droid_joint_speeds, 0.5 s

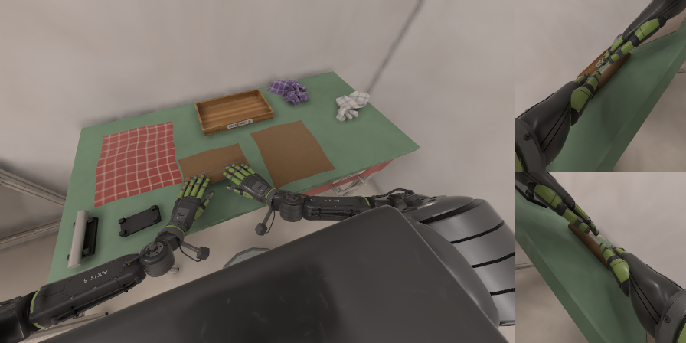R joints 10 46 -63 124 -27 -41 65, 365 -69 840, 41 23 -88, 77 44 47, 30, tips 55 104 75, 27 143 97, 4 153 102, -18 145 97, -40 123 85. L joints 34 53 -92 126 -36 -49 89, 359 84 841, 40 -23 -89, -77 44 -46, 29, tips 55 -104 74, 27 -144 97, 4 -153 102, -18 -145 98, -40 -123 85. Torso joints 473. Base. Head -20 58. Camera 86 -23 1427, 50 -18 -85, -34 -94 0

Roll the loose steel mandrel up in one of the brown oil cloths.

[0.01, 0.00, -0.04, -0.05, -0.06, 0.03, 0.07, 0.70, 0.000, 0.000, 0.000, 0.000, 0.000, 0.000, 0.000, 0.000, 0.000, 0.000, 0.000, 0.000, 0.000, 0.000, 0.000, -0.03, -0.01, 0.00, -0.05, -0.05, 0.02, 0.04, 0.69, 0.000, 0.000, 0.000, 0.000, 0.000, 0.000, 0.000, 0.000, 0.000, 0.000, 0.000, 0.000, 0.000, 0.000, 0.000, 0.001, 0.000, 0.000, 0.000, 0.00, 0.00]
